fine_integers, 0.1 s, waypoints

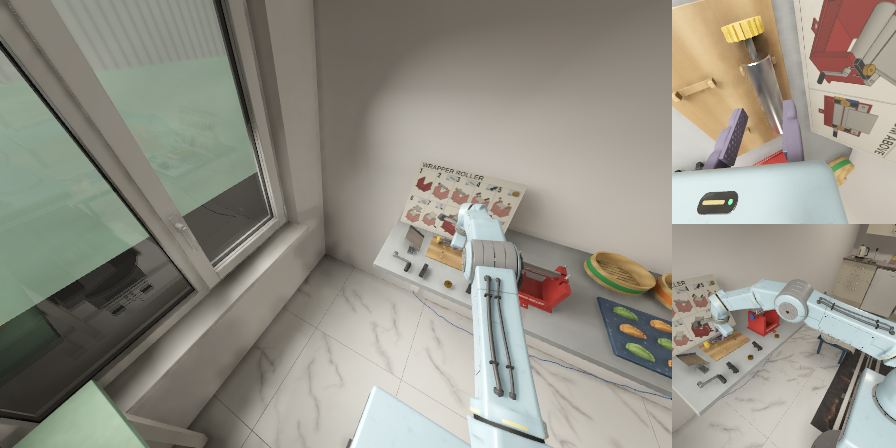R 838 105 72, 40 -2 -92, 92 -3 40, 43. Base. Camera 12 226 749, 64 37 -67, 50 -87 0
83761,10481,7195,20208,19584,4081,4300,0,0,0

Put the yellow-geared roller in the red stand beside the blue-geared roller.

84582,9511,4802,20185,19552,4210,3601,2,-8,1
